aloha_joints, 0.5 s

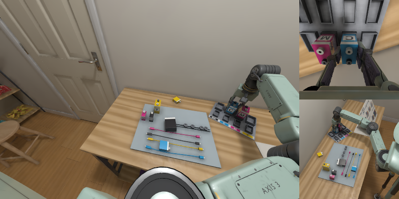R joints 63 96 -82 65 -92 90 -155, 817 -333 70, 17 -6 -98, 37 93 0, 35. Torso joints 589. Base. Head 19 43. Camera 234 27 524, 69 24 -68, 33 -95 0
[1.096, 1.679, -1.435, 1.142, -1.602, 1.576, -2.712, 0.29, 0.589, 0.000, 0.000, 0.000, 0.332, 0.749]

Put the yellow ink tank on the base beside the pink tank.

[1.094, 1.687, -1.431, 1.138, -1.597, 1.583, -2.714, 0.42, 0.589, 0.000, 0.000, 0.000, 0.332, 0.749]
